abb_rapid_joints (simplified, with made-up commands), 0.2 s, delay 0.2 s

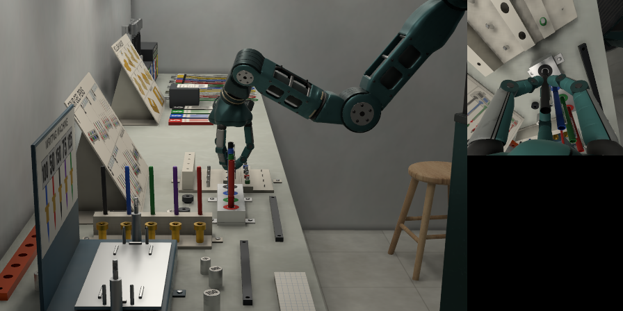R joints -68 31 88 -36 -97 -128, 321 424 93, 0 0 -100, -100 -7 0, 9, tips 0 -12 152, 11 7 152, -11 6 152. Torso joints 667. Base. Camera -1227 1226 564, 86 -45 -25, -46 -89 1
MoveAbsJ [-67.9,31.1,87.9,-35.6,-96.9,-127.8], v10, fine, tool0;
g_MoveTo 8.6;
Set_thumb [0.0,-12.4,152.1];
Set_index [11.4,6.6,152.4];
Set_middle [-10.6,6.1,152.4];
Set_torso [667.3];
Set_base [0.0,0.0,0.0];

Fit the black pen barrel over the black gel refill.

MoveAbsJ [-67.9,30.9,87.5,-35.6,-96.4,-127.4], v10, fine, tool0;
g_MoveTo 9.0;
Set_thumb [0.0,-13.4,152.2];
Set_index [12.6,6.7,152.3];
Set_middle [-11.7,6.2,152.5];
Set_base [0.3,0.0,0.0];
